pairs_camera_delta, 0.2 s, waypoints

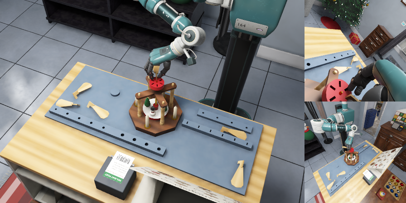R 14 -103 1256, -17 62 77, -98 -3 -19, 15, tips 15 31 124, 24 61 125, 6 61 125, -10 40 61, -22 40 56. Base. Camera 1948, 1 -63 -78

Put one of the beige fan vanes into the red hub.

position x=-2 y=-13 z=-14 grip=+2 thumb thumb_x=+0 thumb_y=-2 thumb_z=+1 index index_x=+0 index_y=+0 index_z=+0 middle middle_x=+0 middle_y=+0 middle_z=+0 ring ring_x=+0 ring_y=-1 ring_z=+3 little little_x=+0 little_y=+0 little_z=+2 | base forward=+0 left=+0 turn_left=+0.0
